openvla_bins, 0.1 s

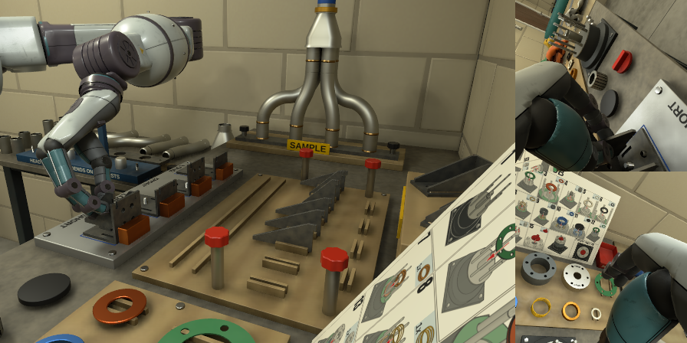R -342 -101 187, -2 94 33, 70 25 -67, 119, tips 21 -14 152, 30 130 154, 6 130 155. L -237 47 555, 39 92 4, 42 -22 88, 0, tips 22 -48 152, 31 -66 154, 6 -67 154. Base. Camera 295, 2 -94 -33

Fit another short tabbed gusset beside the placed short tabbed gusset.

128 128 128 128 128 128 255 128 128 128 128 128 128 128 128 128 129 129 128 129 128 127 0 128 128 128 128 128 128 128 128 128 128 128 128
